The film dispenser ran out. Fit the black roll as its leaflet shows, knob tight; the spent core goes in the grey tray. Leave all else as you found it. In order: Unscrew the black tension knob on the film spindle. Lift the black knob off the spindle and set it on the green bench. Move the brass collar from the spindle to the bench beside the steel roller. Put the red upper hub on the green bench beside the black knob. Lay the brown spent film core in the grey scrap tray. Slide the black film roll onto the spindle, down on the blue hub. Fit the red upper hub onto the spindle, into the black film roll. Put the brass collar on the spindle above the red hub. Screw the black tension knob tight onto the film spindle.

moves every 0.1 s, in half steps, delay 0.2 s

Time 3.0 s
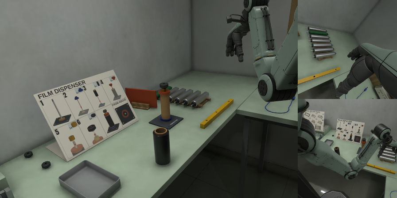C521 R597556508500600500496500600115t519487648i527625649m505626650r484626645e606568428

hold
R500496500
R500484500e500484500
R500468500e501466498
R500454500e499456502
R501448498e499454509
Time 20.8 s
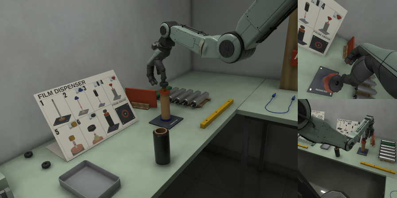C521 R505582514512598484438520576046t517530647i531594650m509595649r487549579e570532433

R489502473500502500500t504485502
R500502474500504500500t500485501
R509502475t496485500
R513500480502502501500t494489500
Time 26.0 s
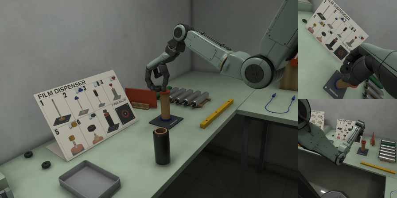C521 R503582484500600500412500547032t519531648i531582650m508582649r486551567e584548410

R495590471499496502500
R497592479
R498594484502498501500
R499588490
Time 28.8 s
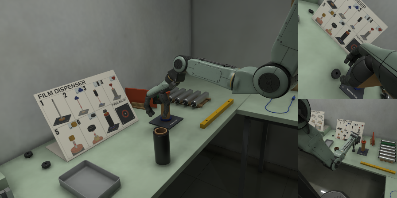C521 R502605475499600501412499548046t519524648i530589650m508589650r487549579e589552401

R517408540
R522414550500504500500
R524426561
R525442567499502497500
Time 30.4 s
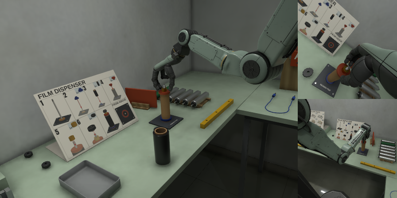C521 R512586501500600499420500559046t520524648i530588650m508589650r487548579e585546416

Rt500501500i500499500m500499500
Rt500504500i500495500m500495500
Rt500508500i500492500m500492500
Rt500510500i500490500m500490500
Rt500510500i500489500m500489500
Rt500509500i500495500m500495500
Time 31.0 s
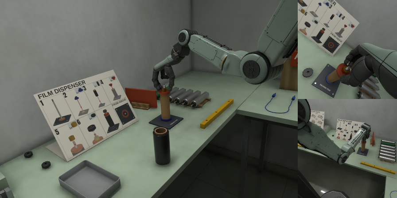C521 R512586501500600500420500560037t520528648i530584650m508584650r487548579e585546416

Rt500502500i500495500m500495500
Rt500501499i500497499m500498499
Rt501513496i499491497m500492497r500501498
Rt503525491i498488495m500489494r500500496
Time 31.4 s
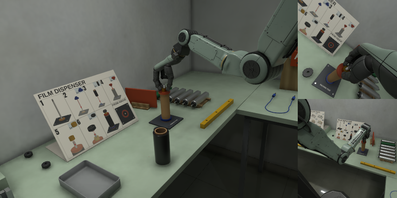C521 R512586501500600500420500560019t520537649i531575650m508575650r487548579e585546416

R500496500t503528490i498487496m499488495
R500480500i498486495m499488495r500500497
R500462500i497485495r500500497
R500452500i497485495r500500497
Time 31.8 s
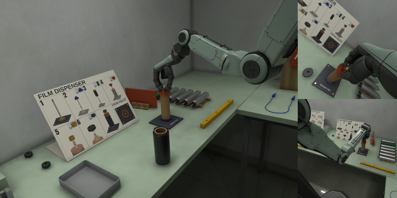C521 R512586501500600500420500560015t520539647i531573649m508572649r487548576e585546416

R500450500t502523492i497486495m500490496r500501497
R507454507t502521493r500501497
R516464515t502520493i498487495m500491496r500501497
R526482527500502500500t501519494i498488496m500492497r500501497
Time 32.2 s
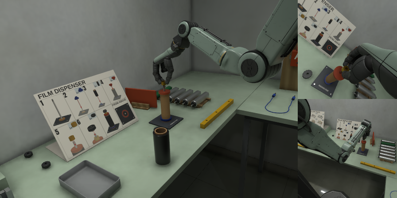C521 R512578501500600500420500560014t520539647i531574650m507572649r487549573e584545418

R536502536500504500500t501518494
R545530541500508500500r500501498
R548556546500512500500t501517495m500493497r500502499
R545578544500514500500
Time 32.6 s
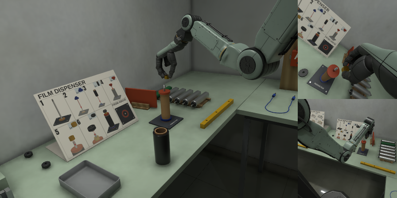C521 R516572505500600500420500560015t520539648i531573650m507572649r487550569e584544422

R536588540501514498500i498489497
R527598535501512498500
R520602528502508501500
R516604520502506501500t501516495
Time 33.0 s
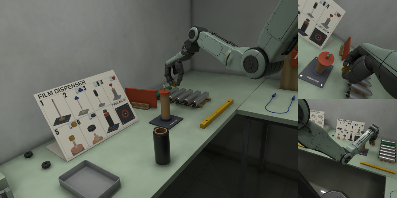C521 R527588516500600499427501568015t520539648i531573650m507572649r487552568e588544423

R510604514503506499500t501515495i498490496m501494497
R504598508
R503588502t501514496i498491497
R502562501t501516495i498490497
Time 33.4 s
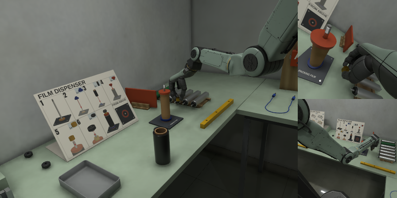C521 R531611521500600499431501572015t520539648i531573650m507572649r487552568e589543425

R500538500t501518494m499493497
R498524499i498489496
R498516499
hold
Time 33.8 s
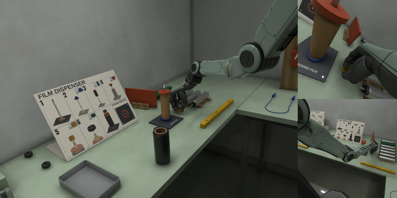C521 R531626522500600500431501572015t520538648i531573650m508572649r487552568e587541428

hold
R501500498
hold
R500500500500502500500t501514496i499491498m500494498
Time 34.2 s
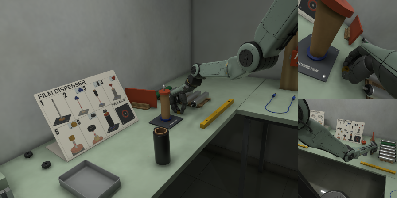C521 R531628522500600500431500572015t519539648i531573650m507572649r487552568e587540429

Rt500505499i500497499m500498499
R500500500500502500500t500499500i500501500m500501500
hold
Ri499501500m500501500
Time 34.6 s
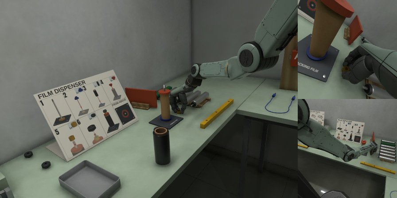C521 R531628522500600500432500573016t519538648i531574650m507572649r487552568e587540429

Rt500500499i500501500m500501500
Rt500498500i500503500m500503500
Rt500492500i500508500m500509500r500498503
R500494500t500488501i500511500m501513500r500497507
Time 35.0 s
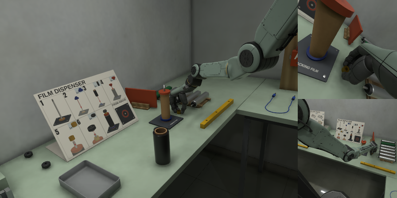C521 R531628522500600500432500573020t519536648i531576650m507574649r487552568e587541429

R500480500t500488501i500511500m501513501r500497508
R498462499t500489501i500510500m501511501r500499507
R497438498t500489500i500510500m500510500r500499505
R492418494i500508500m500508500
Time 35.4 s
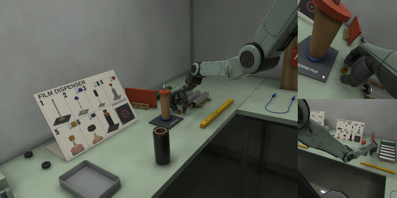C521 R531626522500600500432500573042t519525648i531587650m508587650r487549574e587541428

R487406494r500500502
R484400492
R482396488
R478398483
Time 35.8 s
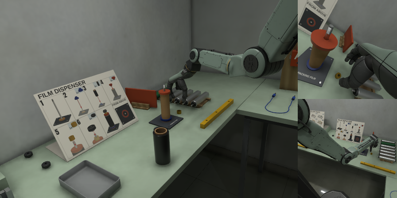C521 R529606521500600501432500573064t519515648i531597650m508598650r487548579e589544423

R473404472
R466408461
R460422452498498499500
R458440448
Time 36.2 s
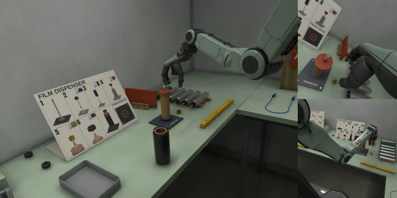C521 R524584515500600501432499573064t519515648i531597650m508598650r487549580e587544422

R462466453
R467492459
R475514469
R483530479
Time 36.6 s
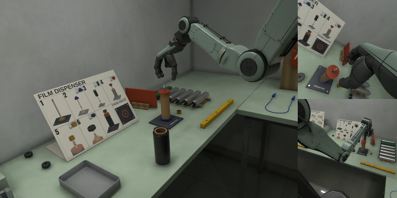C521 R515573505500600501432500573064t519515648i531598650m508598650r487549580e583545419

R489542491
R497550498
R502550501
R503544499
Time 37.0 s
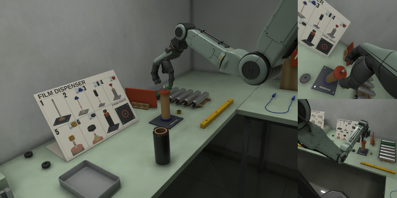C521 R512580501501600500431500573064t519515648i531598650m508598650r487549580e583546415

R500532500
R500520500
R500510500
hold
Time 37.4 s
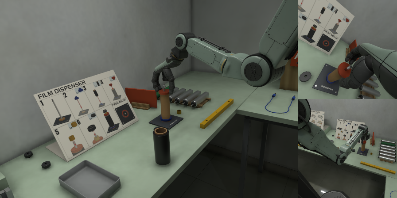C521 R512589501501600500431501573064t519515648i531598650m508598650r487549580e584547413

R500500500
hold
Rt500503500i500498500m500498500
Rt500507500i500495500m500494500
Rt500510500i500491500m500491500
Rt500511500i500490500m500490500
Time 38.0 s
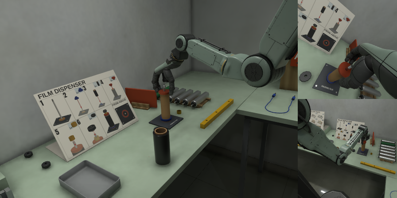C521 R512590501500600500431500573062t519516648i531596650m508597650r487549580e585547413

Rt500499500i500497500m500499500
Rt501511498i499497499m500495498r500500498
Rt502524495i498492498m500490496r500500496
Rt503533492i498486497m499485495
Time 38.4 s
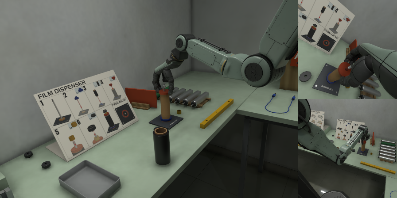C521 R512590501500600500431500573052t519520649i531590650m508591651r487549580e585547413

R500498500t502530493r500500496
R500484500t502532492i499484497m500483495r500500497
R500470500r500500497
R500460500r500501497
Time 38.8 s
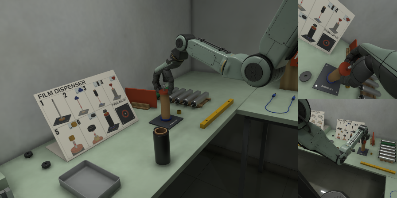C521 R512590501501600500431500573049t520523648i531590650m507591650r487549575e585547413

R501458498
R500458500r500501497
R500458500
R500458500r500501497
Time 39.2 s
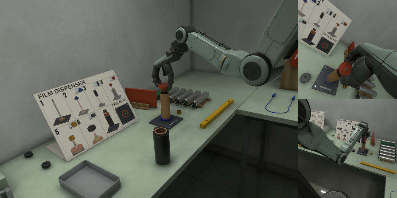C521 R512581501500600500431500573049t519522648i531590650m509591650r487550571e584547414

R500460500
R493464493
R484468485
R472480474
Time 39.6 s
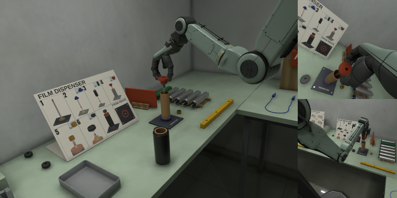C521 R512573501500600500431500573049t519522648i531590650m509591650r487551568e582545416

R460494462
R449516450500502500500
R442536442
R442552442
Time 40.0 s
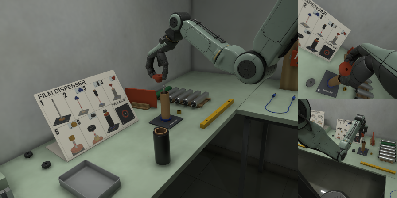C521 R504569494500600500432500573049t519522648i531590650m509591650r487551568e579545415

R446562447499502502500
R452572454
R456580461502504501500
R462586467502506501500
